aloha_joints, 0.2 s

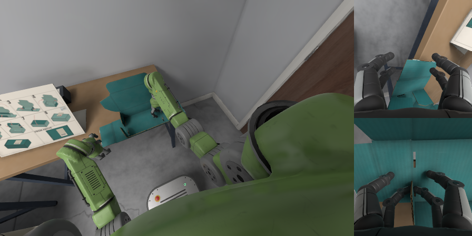R joints -9 12 44 50 127 140 44, 560 -119 16, -5 0 -100, -2 100 0, 66, tips 17 -47 147, 18 35 146, -18 5 143, -18 -8 144. L joints 10 -31 47 101 147 107 -23, 476 264 32, 47 7 -88, 82 35 46, 79, tips 19 47 147, 18 -48 147, -18 -48 146, -18 48 147. Torso joints 657. Base. Camera 91 -26 690, 48 -22 -85, -41 -91 0
[0.172, -0.537, 0.813, 1.763, 2.558, 1.876, -0.398, 0.63, 0.019, 0.047, 0.147, 0.018, -0.048, 0.147, -0.018, -0.048, 0.146, -0.018, 0.048, 0.147, -0.157, 0.214, 0.768, 0.871, 2.209, 2.443, 0.766, 0.53, 0.017, -0.047, 0.147, 0.018, 0.035, 0.146, -0.018, 0.005, 0.143, -0.018, -0.008, 0.144, 0.657, 0.000, 0.000, 0.000]

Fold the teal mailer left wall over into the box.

[0.172, -0.550, 0.739, 1.798, 2.600, 1.734, -0.284, 0.63, 0.019, 0.047, 0.147, 0.018, -0.048, 0.146, -0.018, -0.048, 0.146, -0.018, 0.048, 0.147, -0.155, 0.216, 0.738, 0.876, 2.230, 2.414, 0.785, 0.58, 0.017, -0.050, 0.147, 0.018, 0.039, 0.147, -0.018, -0.005, 0.138, -0.018, 0.005, 0.139, 0.657, 0.000, 0.000, 0.000]
